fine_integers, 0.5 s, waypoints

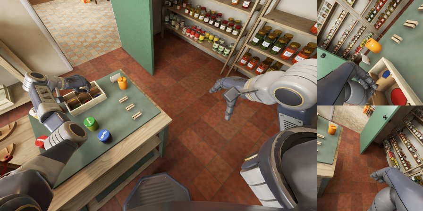R 327 -275 1049, 0 0 -100, 100 0 0, 96, tips 15 -12 123, 21 106 124, 4 106 125, -13 107 122, -28 104 102. L 656 296 853, 26 -2 -97, -48 87 -14, 0, tips 14 -45 122, 24 -49 125, 5 -51 125, -10 -42 58, -22 -41 53. Base. Camera 100 -15 1429, 55 -10 -83, -18 -98 0
32715,-27489,104946,-22223,-22188,-30,9600,1495,-1203,12307,2111,10564,12424,395,10632,12533,-1254,10667,12163,-2815,10435,10223,65645,29586,85308,-7420,27934,-1217,0,1400,-4546,12192,2414,-4904,12479,505,-5058,12517,-969,-4194,5763,-2178,-4135,5256,0,0,0

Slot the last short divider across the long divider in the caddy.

32924,-27455,104908,-22221,-22193,-8,9600,1492,-1201,12307,2112,10562,12425,393,10631,12533,-1256,10666,12164,-2816,10434,10224,65482,29487,84005,-7336,28047,-1178,2,1688,-5467,11718,2266,-4223,12226,494,-4430,12235,-1031,-4366,5404,-2201,-4303,4922,6,-4,-9
